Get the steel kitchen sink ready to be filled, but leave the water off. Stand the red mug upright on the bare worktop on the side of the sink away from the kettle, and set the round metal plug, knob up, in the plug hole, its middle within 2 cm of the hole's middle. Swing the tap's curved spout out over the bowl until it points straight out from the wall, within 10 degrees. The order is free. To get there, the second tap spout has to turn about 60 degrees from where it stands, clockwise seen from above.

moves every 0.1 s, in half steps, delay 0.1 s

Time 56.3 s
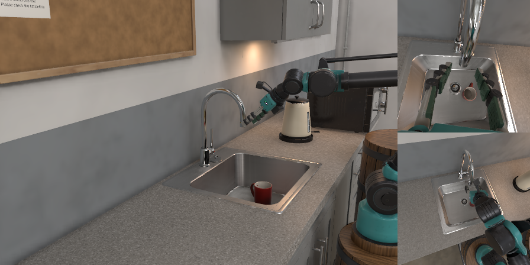C516 R550598610448568551570500572056

R541586489495522497500
R539592493493528495529
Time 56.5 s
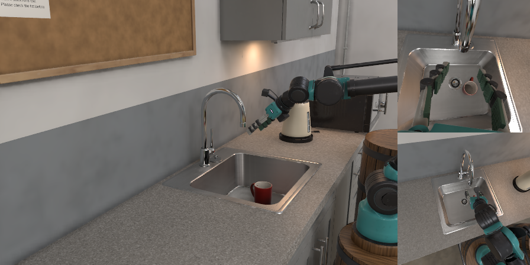C516 R555607608452569553574500567078

R539594496493532495500
R539594496492534494508
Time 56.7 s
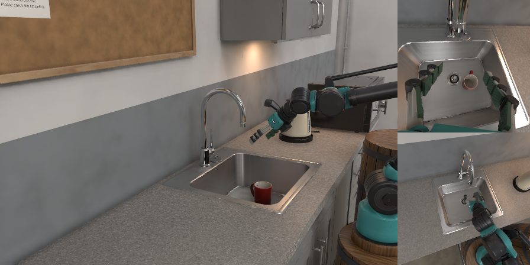C516 R559618607459571557581501558100

R537592495492534494500
R533594498490530495500
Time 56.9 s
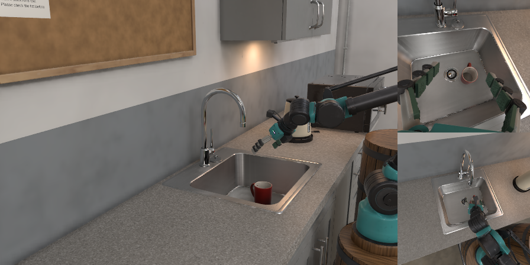C516 R563629607468573560588501547104

R528594505492526496500
R520590514495520497500
